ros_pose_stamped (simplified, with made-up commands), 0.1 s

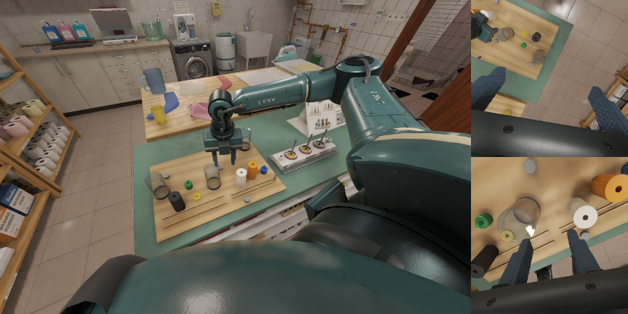R 423 -224 156, 0 0 -100, -44 -90 -1, 46. L 416 28 569, 0 0 -100, 0 100 0, 110. Base. Head -34 46. Camera 96 -46 562, 57 -39 -72, -57 -82 0
right_pose: {position: {x: 0.4232, y: -0.2245, z: 0.1561}, orientation: {x: -0.975, y: 0.224, z: -0.001, w: 0.003}}
right_gripper: {position: 0.0464}
left_pose: {position: {x: 0.4157, y: 0.0284, z: 0.5694}, orientation: {x: -0.001, y: 1.000, z: 0.000, w: 0.000}}
left_gripper: {position: 0.1100}
base: {forward: 0.0000, left: 0.0000, turn_left: 0.000}
head: {pan: -0.601, tilt: 0.800}

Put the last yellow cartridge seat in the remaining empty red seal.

right_pose: {position: {x: 0.4305, y: -0.1748, z: 0.1498}, orientation: {x: -0.962, y: 0.272, z: -0.002, w: 0.003}}
left_pose: {position: {x: 0.4157, y: 0.0285, z: 0.5693}, orientation: {x: -0.001, y: 1.000, z: -0.001, w: 0.000}}
base: {forward: -0.0001, left: -0.0001, turn_left: 0.000}
head: {pan: -0.598, tilt: 0.797}
